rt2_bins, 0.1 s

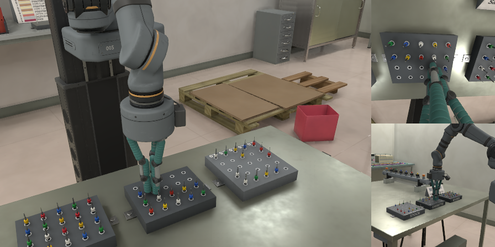R 587 -141 42, -1 0 -100, 61 -79 0, 6. Camera 1087 -406 484, -73 51 -46, 58 81 -1

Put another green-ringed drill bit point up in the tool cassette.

0 128 128 128 128 128 128 223
